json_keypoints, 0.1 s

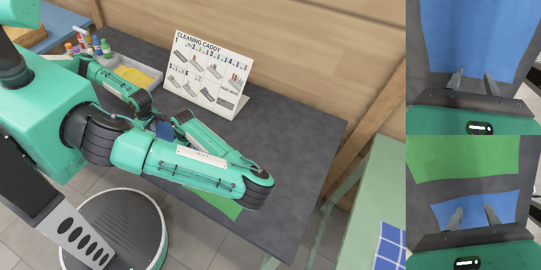R 358 -278 45, 0 1 -100, -100 -1 0, 52. L 358 -78 45, 0 0 -100, -100 0 0, 52. Base. Camera -150 -680 1008, 52 32 -79, 53 -85 0
{"right": {"points": [358.4, -278.5, 165.3, 394.4, -277.5, 45.2, 322.0, -278.0, 45.4]}, "left": {"points": [357.7, -77.9, 164.9, 321.7, -78.1, 44.9, 393.7, -78.1, 44.9]}, "base": [0.0, 0.0, 0.000]}

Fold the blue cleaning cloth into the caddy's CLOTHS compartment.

{"right": {"points": [358.9, -278.7, 155.3, 394.7, -277.2, 35.2, 322.4, -278.3, 35.4]}, "left": {"points": [356.7, -77.7, 155.1, 320.7, -77.8, 35.1, 392.6, -77.8, 35.1]}}
